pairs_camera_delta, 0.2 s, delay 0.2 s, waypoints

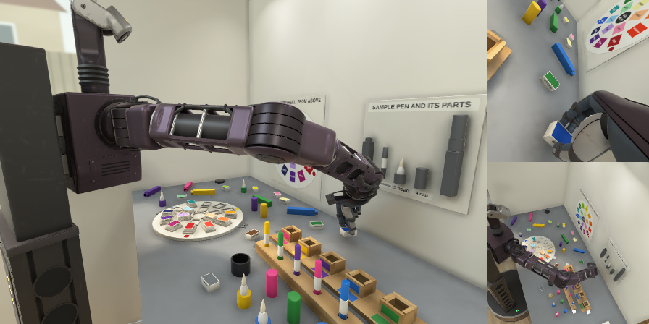R 287 179 668, 21 96 19, -1 -19 98, 19, tips 12 22 104, 20 53 106, 5 54 105, -8 34 53, -17 33 48. Base. Camera 349, -1 -98 -19

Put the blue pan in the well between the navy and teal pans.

position x=-32 y=-27 z=+7 rotation rx=-0.1 ry=-7.3 rz=-1.4 grip=-14 thumb thumb_x=+2 thumb_y=+16 thumb_z=-4 index index_x=-2 index_y=-10 index_z=-3 middle middle_x=+0 middle_y=-8 middle_z=-3 ring ring_x=+0 ring_y=+0 ring_z=-2 little little_x=+1 little_y=+0 little_z=-1 | base forward=+0 left=+0 turn_left=+0.0
